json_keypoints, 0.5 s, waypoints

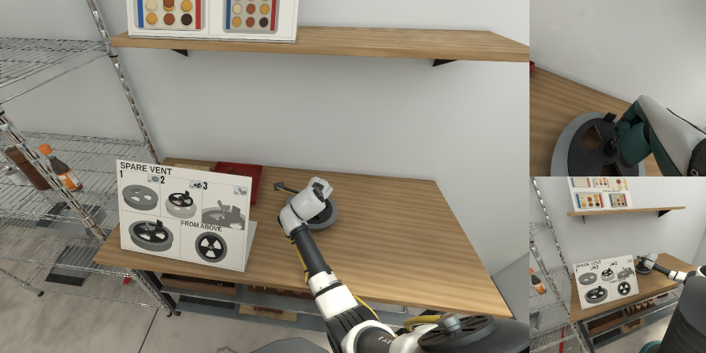R 537 -395 77, 28 -20 -94, 59 -73 33, 0, tips 21 43 80, 18 45 123, 6 44 74, -10 40 66, -22 39 60. Base. Camera 69 -33 703, 68 -26 -68, -36 -93 0
{"arm": {"points": [503.0, -371.4, 189.8, 530.6, -387.5, 73.7, 542.4, -402.2, 80.3], "thumb": [20.6, 43.4, 80.5], "index": [17.7, 44.7, 123.4], "middle": [6.5, 43.6, 73.9], "ring": [-10.1, 39.8, 66.0], "little": [-22.4, 38.7, 59.7]}, "base": [0.0, 0.0, 0.000]}

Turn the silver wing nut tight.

{"arm": {"points": [466.4, -378.2, 189.0, 494.1, -394.5, 72.9, 505.9, -409.2, 79.6], "thumb": [20.6, 43.8, 80.2], "index": [15.3, 53.2, 126.2], "middle": [6.5, 43.6, 73.8], "ring": [-10.1, 39.8, 65.9], "little": [-22.4, 38.7, 59.6]}}
